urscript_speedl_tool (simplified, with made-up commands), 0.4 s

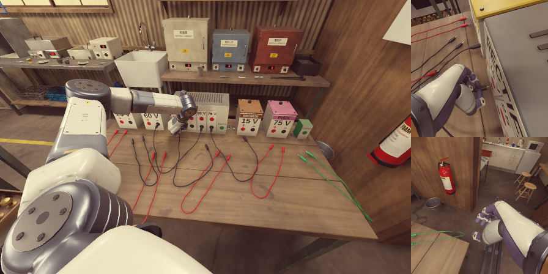R 522 245 107, 4 86 51, 100 0 -9, 22, tips 15 29 124, 21 65 126, 4 65 125, -12 66 122, -28 68 109. L -130 512 640, 24 89 39, 96 -28 5, 1, tips 16 -34 106, 19 -56 108, 7 -45 63, -10 -43 55, -22 -42 51. Base. Head 39 41. Camera 548, 0 66 75, 100 0 0

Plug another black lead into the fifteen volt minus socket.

right: speedl(in_tool([0.000, 0.000, 0.000, 0.00, 0.00, 0.00]), a=5)
right: rq_move(198)
right: set_thumb([0.000, 0.000, 0.000])
right: set_index([0.000, 0.000, 0.000])
right: set_middle([0.000, 0.000, 0.000])
right: set_ring([0.000, 0.000, 0.000])
right: set_little([0.000, 0.000, 0.000])
left: speedl(in_tool([0.006, 0.002, 0.004, 0.00, 0.00, 0.00]), a=5)
left: rq_move(254)
left: set_thumb([0.000, -0.013, -0.008])
left: set_index([0.001, 0.011, -0.008])
left: set_middle([0.000, 0.000, 0.000])
left: set_ring([0.000, 0.000, 0.000])
left: set_little([0.000, 0.000, 0.000])
set_base([0.000, 0.000, 0.000])
set_head([0.00, 0.00])
